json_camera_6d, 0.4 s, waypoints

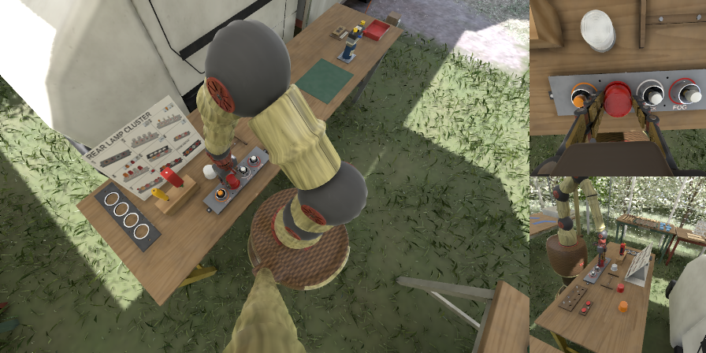R -158 12 890, 0 39 92, 64 -71 30, 55. Base. Camera 897, 0 -39 -92
{"arm": {"position": [-0.158, 0.012, 0.890], "rotation": [-0.770, -0.586, 0.251, 0.638, -0.709, 0.300], "gripper": 0.055}, "base": [0.000, 0.000, 0.000]}

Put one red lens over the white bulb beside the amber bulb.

{"arm": {"position": [-0.158, 0.016, 0.899], "rotation": [-0.770, -0.587, 0.248, 0.638, -0.710, 0.300], "gripper": 0.052}, "base": [0.000, 0.000, 0.000]}
